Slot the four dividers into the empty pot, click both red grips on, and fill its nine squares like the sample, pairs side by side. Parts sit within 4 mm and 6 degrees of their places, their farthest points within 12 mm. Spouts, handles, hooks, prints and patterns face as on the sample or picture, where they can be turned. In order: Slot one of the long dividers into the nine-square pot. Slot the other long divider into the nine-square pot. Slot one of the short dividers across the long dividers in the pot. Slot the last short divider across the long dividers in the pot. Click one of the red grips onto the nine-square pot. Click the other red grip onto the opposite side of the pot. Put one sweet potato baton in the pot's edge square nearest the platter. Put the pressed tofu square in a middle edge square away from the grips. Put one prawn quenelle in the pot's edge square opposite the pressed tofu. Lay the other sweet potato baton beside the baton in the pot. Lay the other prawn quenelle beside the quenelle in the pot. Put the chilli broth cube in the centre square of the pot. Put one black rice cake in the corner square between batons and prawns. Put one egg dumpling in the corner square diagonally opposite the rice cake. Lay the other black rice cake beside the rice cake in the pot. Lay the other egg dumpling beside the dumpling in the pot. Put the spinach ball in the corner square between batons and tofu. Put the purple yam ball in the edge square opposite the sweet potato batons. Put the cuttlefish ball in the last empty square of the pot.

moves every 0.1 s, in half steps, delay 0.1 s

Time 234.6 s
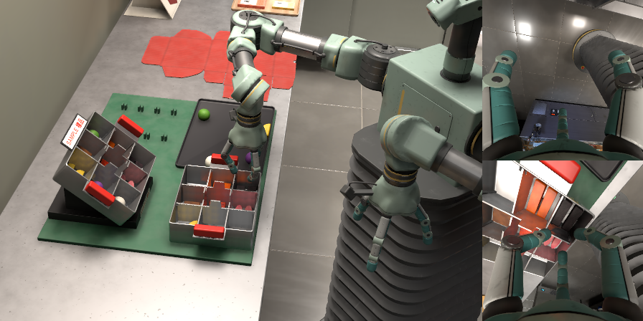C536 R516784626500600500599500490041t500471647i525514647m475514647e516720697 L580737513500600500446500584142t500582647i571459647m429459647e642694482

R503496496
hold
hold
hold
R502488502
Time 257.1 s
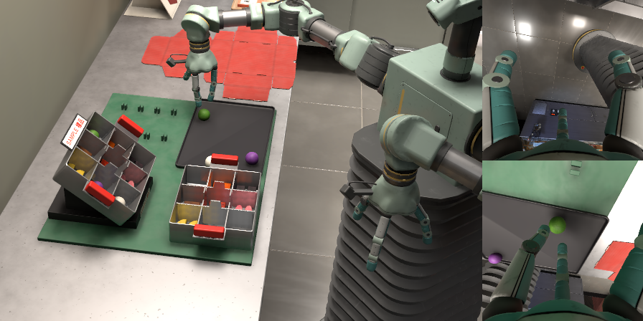C536 R486793730510599492548502588092t500467657i598556627m485508655e550728736 L580737513500600500446500584142t500582647i571459647m429459647e642694482

R502506498
Rt500498500
Rt500498500
Rt500498500
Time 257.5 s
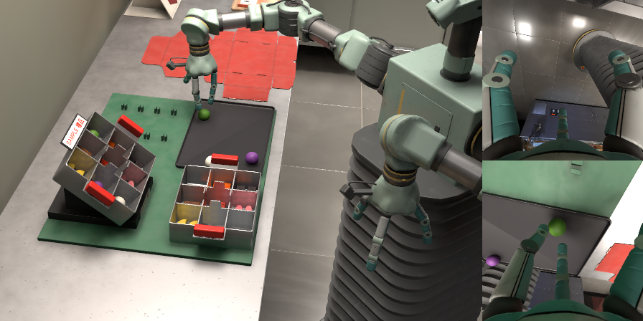C536 R486795730510599492548502588094t500464657i598556627m485508655e550728736 L580737513500600500446500584142t500582647i571459647m429459647e642694482

Rt500498500
R504498501t500498500
R506506501t500498500
R508516502t500498500
R508530502t500498500
R506540501t500498500
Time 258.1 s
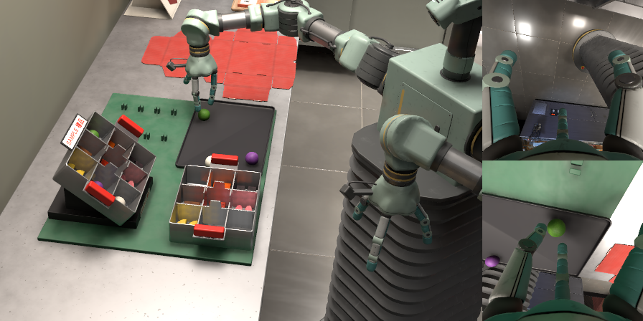C536 R486796730510599492548502588096t500461657i598556627m485508655e550728736 L580737513500600500446500584142t500582647i571459647m429459647e642694482

R502538500t500498500
R498528498t500498500
R498514498t500498500
Rt500498500
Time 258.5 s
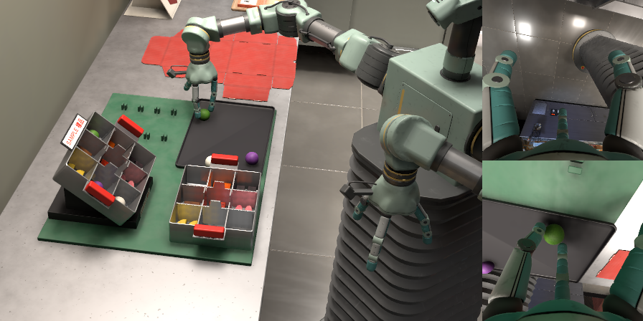C536 R486802730511599492548502588098t500459657i598556627m485508655e549728735 L580737513500600500446500584142t500582647i571459647m429459647e642694482

Rt500498500
Rt500498500
Rt500498500
Rt500498500
Rt500503500
Rt500503500
Rt500503500
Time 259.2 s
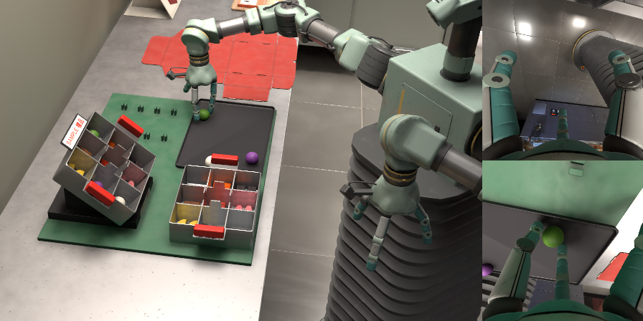C536 R486803730510599492548502588099t500457657i598556627m485508655e548728735 L580737513500600500446500584142t500582647i571459647m429459647e642694482

Rt500503500
Rt500503500
Rt500503500
Rt500503500
Rt500503500
Rt500503500
Rt500503500
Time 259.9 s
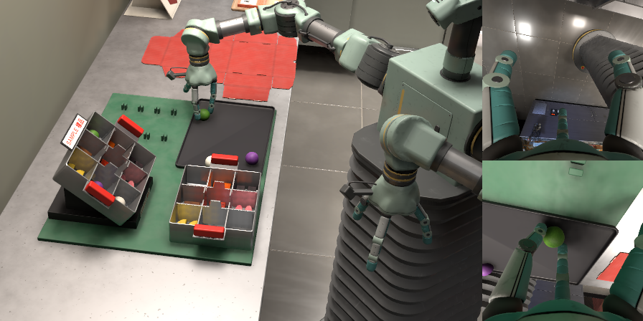C536 R486803730510599492548502588096t500462657i598556627m485509656e549728735 L580737513500600500446500584142t500582647i571459647m429459647e642694482

Rm500499500
hold
hold
Rt500501500m501498499
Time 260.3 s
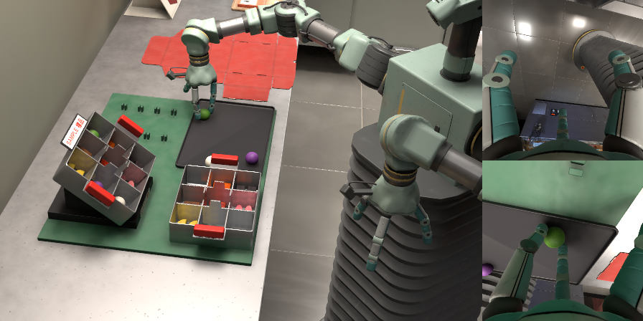C536 R486803730510599492548502588096t500463657i598556627m484510656e549728735 L580737513500600500446500584142t500582647i571459647m429459647e642694482

hold
R504484499
R503470495
R502446480
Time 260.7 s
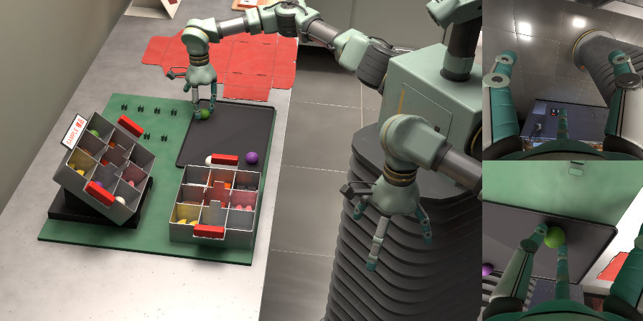C536 R486802730510599492548502588096t500463657i598556627m485509655e549728735 L580737513500600500446500584142t500582647i571459647m429459647e642694482

R503430456500498500500
R501426416500496500500
R500434382
R497444356500496500500
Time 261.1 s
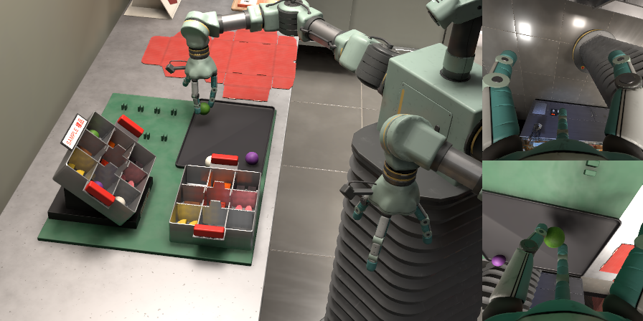C536 R486792720510599492547502588096t500463657i598556627m485509655e549727736 L580737513500600500446500584142t500582647i571459647m429459647e642694482

R498454344500496500500
R499458338500494500500
R499462338
R499462338500494500500
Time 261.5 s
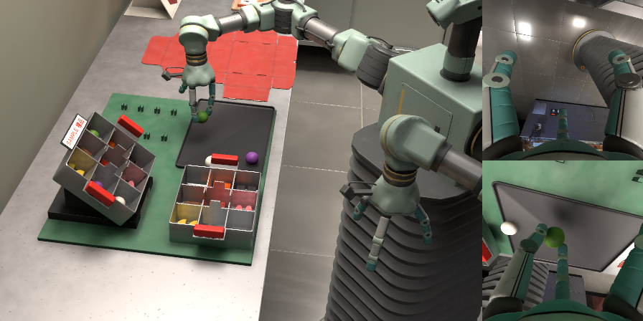C536 R485785695510599493544501590096t500463657i598556627m485509655e542723731 L580737513500600500446500584142t500582647i571459647m429459647e642694482

R499462338
R499462338498494500500
R499464336
R499468336498494500500
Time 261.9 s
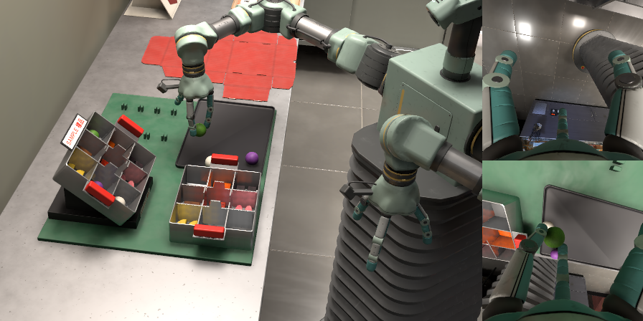C536 R484780670511599494542501591096t500463657i598556627m485509655e531717720 L580737513500600500446500584142t500582647i571459647m429459647e642694482

R499474338e429464401
R499492351498496502500
R501506369498496502500
R501520408
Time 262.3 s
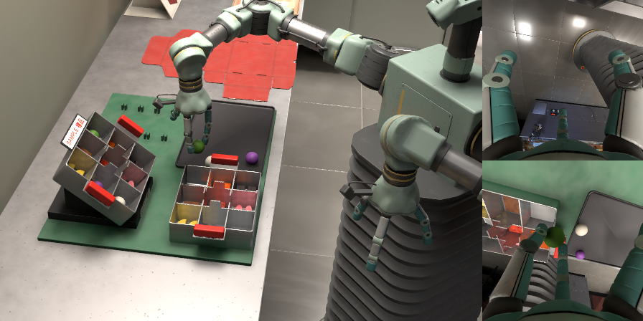C536 R483778646511599493540502592096t500463657i598556627m485509655e521713705 L580737513500600500446500584142t500582647i571459647m429459647e642694482

R503526446
R503520476
R502512490
hold
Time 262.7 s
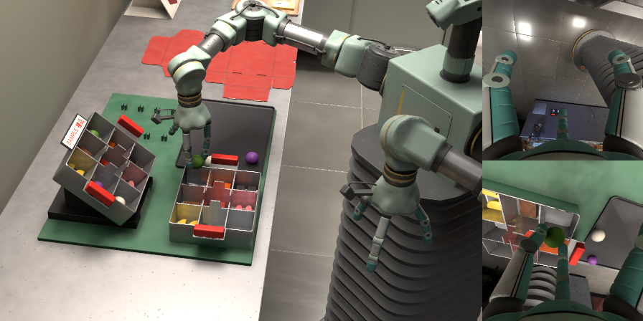C536 R484782639511599493539502592096t500463657i598556627m485509655e518714701 L580737513500600500446500584142t500582647i571459647m429459647e642694482

hold
R502498500
hold
hold
hold
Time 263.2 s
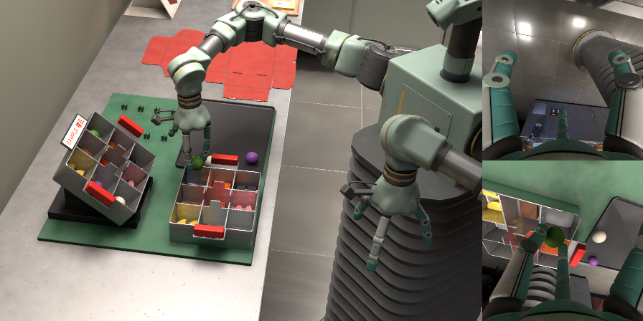C536 R483782639510599493539503592096t500463657i598556627m485509655e518714700 L580737513500600500446500584142t500582647i571459647m429459647e642694482

hold
hold
R504498501
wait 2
R504506501502494500500
R502516500502490500500
R502532500502488500500
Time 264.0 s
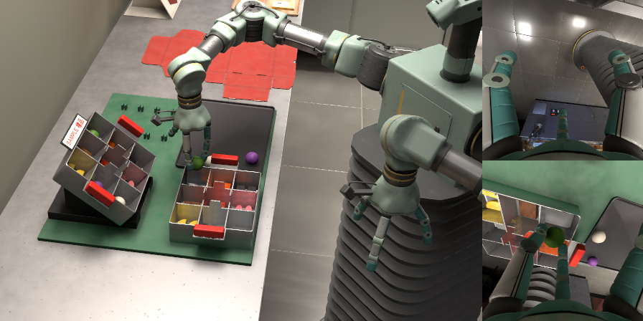C536 R484783639511599494537502593096t500463657i598556627m485509655e518715700 L580737513500600500446500584142t500582647i571459647m429459647e642694482

R502542500
R502550500500494500500
R502552500
R502552500
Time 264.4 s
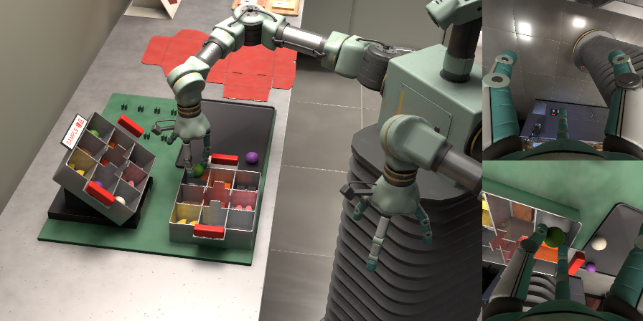C536 R483791639511599494533502594096t500463657i598556627m485509655e517718699 L580737513500600500446500584142t500582647i571459647m429459647e642694482

R502552500
R502550498
R502548498
R504538499
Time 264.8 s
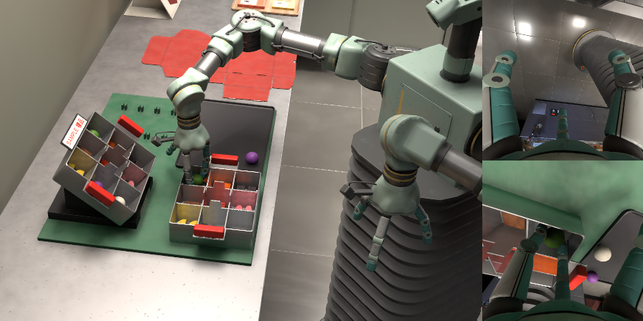C536 R483799639511599494533502594096t500463657i598556627m485509655e516721698 L580737513500600500446500584142t500582647i571459647m429459647e642694482

R504526501
hold
hold
hold
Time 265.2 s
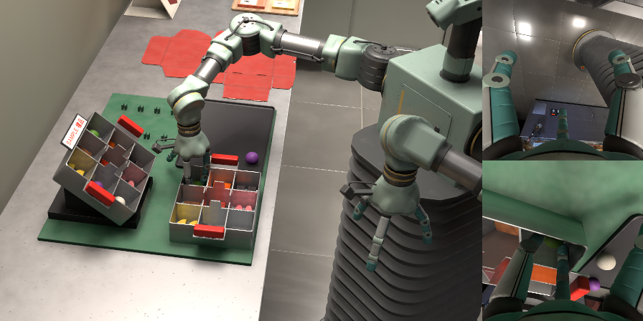C536 R483803639511599494533502595096t500463657i598556627m485509655e516723698 L580737513500600500446500584142t500582647i571459647m429459647e642694482

hold
Rt500499500m500499500
Rm500499500
Rt500498500m501500500
Rt500498500m501500500
